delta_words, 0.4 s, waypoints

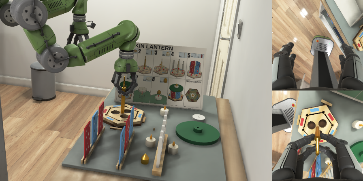R -14 514 1259, 0 100 0, 98 0 22, 10, tips 18 -13 146, 18 13 146, -18 6 143, -18 -5 143. L -249 436 1547, 0 100 0, 65 0 -76, 126, tips 18 74 147, 18 -74 147, -18 -74 147, -18 74 147. Base. Camera 657, 3 37 93, 100 -7 0

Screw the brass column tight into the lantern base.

R left 7 cw 22 close 10t500514494i500479491m500488494r500511494 L right 0 B500500500
